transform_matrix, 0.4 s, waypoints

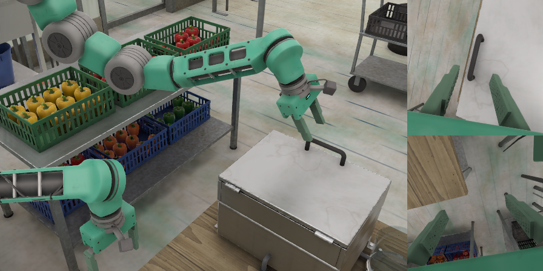R 400 48 973, 0 0 -100, 0 -100 0, 104. L 612 545 1158, 35 30 -89, 0 -95 -32, 53. Base. Camera 932 -290 1759, -51 63 -59, 77 63 0
right matrix: 1.000 0.000 -0.001 0.400 0.000 -1.000 0.000 0.048 -0.001 0.000 -1.000 0.973; gripper: 0.104
left matrix: 0.935 -0.005 0.354 0.612 -0.117 -0.948 0.295 0.545 0.334 -0.317 -0.887 1.158; gripper: 0.053
base: 0.000 0.000 0.000

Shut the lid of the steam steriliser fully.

right matrix: 1.000 0.000 0.000 0.400 0.000 -1.000 0.000 0.048 0.000 0.000 -1.000 0.973
left matrix: 0.937 -0.008 0.351 0.578 -0.118 -0.949 0.293 0.522 0.330 -0.316 -0.889 1.192; gripper: 0.104
